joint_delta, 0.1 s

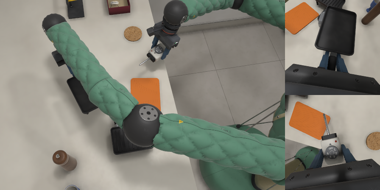R joints 66 27 -58 110 -107 99 4, 728 22 111, 10 25 -96, 93 -36 0, 54. L joints 99 22 -112 50 105 -114 -5, 958 287 113, -48 28 -83, 50 87 1, 22. Torso joints 603. Camera 528 599 1017, 16 -37 -92, -87 -49 4

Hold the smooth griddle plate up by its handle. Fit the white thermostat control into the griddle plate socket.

R495512501527526505456490 L530523468585593511626478
